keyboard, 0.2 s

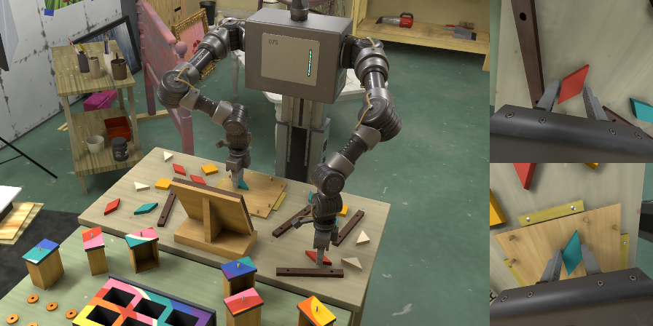R -21 1095 1538, 0 100 0, 40 0 92, 36. L 243 1108 1155, 0 100 1, 22 -1 98, 47. Base. Camera 1948, 0 55 84, 100 -1 0

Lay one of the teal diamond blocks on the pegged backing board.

R> z15 L> f1 x14
